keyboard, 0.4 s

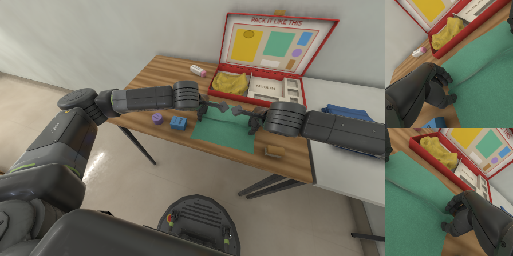R 220 435 285, 0 100 1, 34 -1 94, 30, tips 15 24 124, 21 69 126, 4 69 125, -13 70 122, -27 71 109. L 25 436 358, 0 100 1, -35 1 -94, 29, tips 15 -25 124, 21 -69 125, 4 -69 125, -12 -70 121, -28 -71 109. Base. Camera 455, -3 83 55, 100 4 0

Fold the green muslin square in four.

R> d1 f8 L> f8
